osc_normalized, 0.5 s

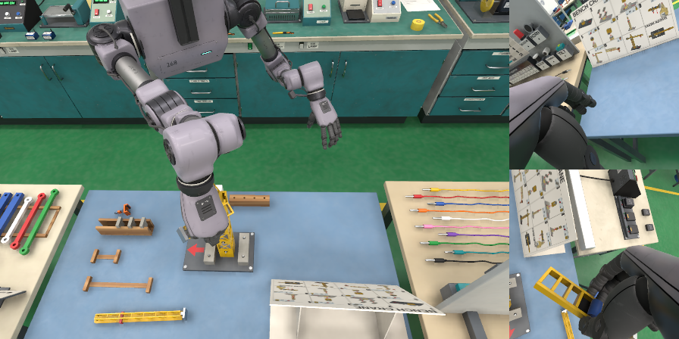R 670 -193 1211, -39 -23 -89, 90 11 -42, 23, tips 15 28 124, 22 65 125, 5 65 125, -12 42 56, -28 40 51. L 396 329 969, 0 0 -100, -100 0 0, 96, tips 15 12 123, 26 -105 124, 5 -106 125, -16 -106 122, -40 -102 103. Base. Camera 1016 -226 1802, -56 26 -79, 47 88 -4

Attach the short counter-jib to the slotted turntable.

[0.000, 0.000, 0.000, 0.000, 0.000, 0.000, 0.84, 0.000, 0.000, 0.000, 0.000, 0.000, 0.000, 0.000, 0.000, 0.000, 0.000, 0.000, 0.000, 0.000, 0.000, 0.000, 0.000, 0.000, 0.000, 0.000, 0.000, 0.000, -1.00, 0.000, 0.000, 0.000, 0.000, 0.000, 0.000, 0.000, 0.000, 0.000, 0.000, 0.000, 0.000, 0.000, 0.000, 0.000, -0.647, 0.556, 0.000]
